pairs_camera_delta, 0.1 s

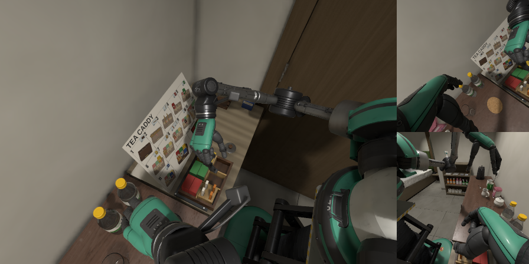R 63 89 612, 46 74 49, -54 67 -51, 27, tips 15 18 125, 15 76 126, 6 44 74, -10 40 66, -21 39 59. L -72 187 412, -4 57 82, 75 56 -35, 96, tips 15 12 123, 21 -106 124, 4 -106 125, -13 -107 122, -28 -104 102. Base. Camera 848, 4 -57 -82

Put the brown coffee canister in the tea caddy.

R: position x=+2 y=-12 z=+11 rotation rx=+0.9 ry=+4.1 rz=+8.2 grip=+19 thumb thumb_x=+0 thumb_y=-13 thumb_z=+0 index index_x=+0 index_y=+12 index_z=+0 middle middle_x=+0 middle_y=+0 middle_z=+0 ring ring_x=+0 ring_y=+0 ring_z=+0 little little_x=+0 little_y=+0 little_z=+0 | L: position x=+1 y=-1 z=-1 | base forward=+0 left=+0 turn_left=+0.0
